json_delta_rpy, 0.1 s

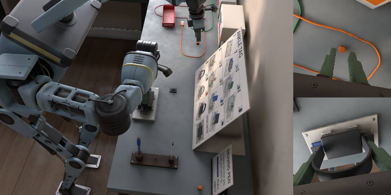R 432 -31 78, -1 0 -100, 7 -100 0, 94. L 599 400 45, 14 4 -99, 27 -96 0, 25. Base. Camera 616 -924 1054, -13 66 -74, 98 20 0

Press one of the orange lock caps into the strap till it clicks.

{"right": {"position": {"x": 0.4, "y": -0.8, "z": -3.9}, "grip": 0.81}, "left": {"position": {"x": 0.5, "y": -0.4, "z": -7.4}}}
